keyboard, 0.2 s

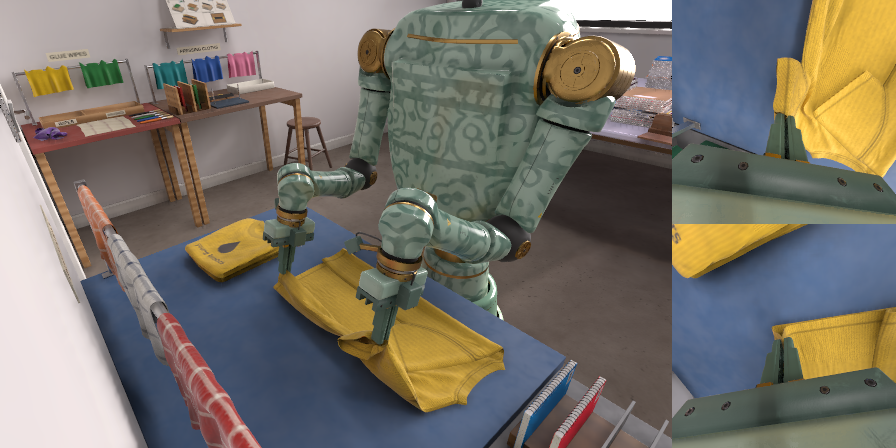R -145 560 774, -20 97 -15, 76 25 60, 3. L 54 496 489, -20 97 -15, 75 25 61, 2. Base. Camera 1376, -2 50 87, 100 4 0

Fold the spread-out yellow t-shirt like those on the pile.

R> d5 r1 w4 k1 j2 z3 L> d12 r2 w11 k1 j1 x2
